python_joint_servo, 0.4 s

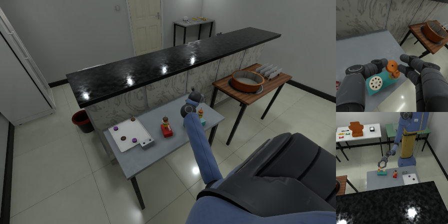R joints 8 15 24 105 43 -71 56, 696 -782 251, 45 -61 -65, -63 -74 25, 27, tips 0 -22 175, 15 30 178, -15 25 178. Torso joints 934. Base. Head -38 42. Camera 121 -60 956, 58 -46 -67, -62 -78 0
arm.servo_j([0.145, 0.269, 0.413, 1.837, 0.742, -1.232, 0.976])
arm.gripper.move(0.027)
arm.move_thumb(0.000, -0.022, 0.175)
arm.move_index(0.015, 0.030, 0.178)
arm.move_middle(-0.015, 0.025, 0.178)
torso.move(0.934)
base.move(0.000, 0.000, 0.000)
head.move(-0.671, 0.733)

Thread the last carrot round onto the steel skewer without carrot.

arm.servo_j([0.088, 0.288, 0.300, 1.882, 0.879, -1.232, 0.971])
arm.gripper.move(0.013)
arm.move_thumb(0.000, -0.018, 0.173)
arm.move_middle(-0.015, 0.020, 0.177)
